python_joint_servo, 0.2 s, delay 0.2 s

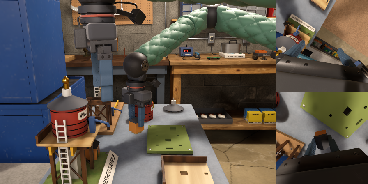R joints -44 115 31 109 101 -69 6, 693 -510 73, 1 0 -100, -45 89 -1, 39. L joints 106 7 -90 69 104 -97 63, 858 -160 298, 0 0 -100, 0 100 0, 110. Torso joints 546. Base. Camera 922 327 416, -26 -93 -26, -96 28 -2
right.servo_j([-0.764, 2.004, 0.537, 1.905, 1.771, -1.207, 0.104])
right.gripper.move(0.039)
left.servo_j([1.846, 0.121, -1.577, 1.211, 1.813, -1.685, 1.105])
left.gripper.move(0.110)
torso.move(0.546)
base.move(0.000, 0.000, 0.000)

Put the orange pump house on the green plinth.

right.servo_j([-0.675, 1.927, 0.479, 1.981, 1.733, -1.246, 0.692])
right.gripper.move(0.000)
left.servo_j([1.846, 0.121, -1.577, 1.210, 1.813, -1.685, 1.104])
